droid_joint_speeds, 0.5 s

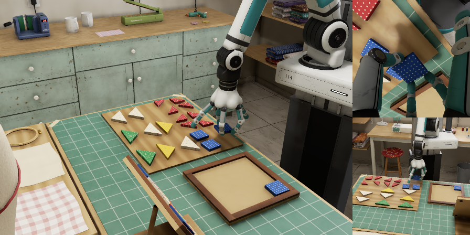R joints 24 22 136 -1 22 -89, 387 -145 74, 0 -1 -100, 41 91 -1, 54, tips 0 -35 147, 104 -34 137, 20 29 147, -21 29 147, -103 -33 137. Torso joints 767. Base. Camera 1314 585 727, -61 -64 -47, -73 69 1

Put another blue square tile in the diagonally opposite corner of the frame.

[-0.39, 0.27, -0.55, 0.02, 0.27, 1.79, 0.75, 0.000, 0.000, 0.000, 0.000, 0.000, 0.000, 0.000, 0.000, 0.000, 0.000, 0.000, 0.000, 0.000, 0.000, 0.000, 0.000, 0.000, 0.000, 0.000]
